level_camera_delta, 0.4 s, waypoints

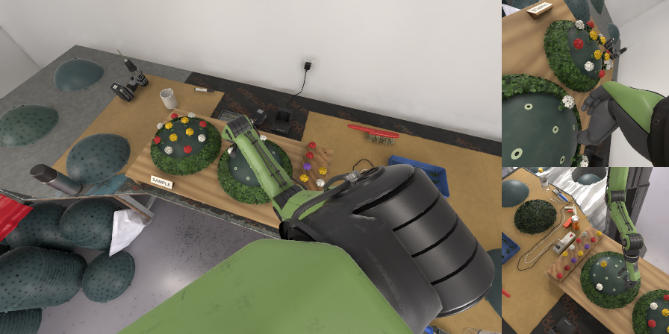R -48 686 517, 40 88 26, -80 20 56, 42, tips 15 18 125, 24 75 126, 6 75 125, -10 40 66. Head -33 60. Camera 940, 0 87 50, 100 0 0

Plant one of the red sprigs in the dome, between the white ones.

R648510500527525513501t500500500i500500500m500500500r500500500 E501500
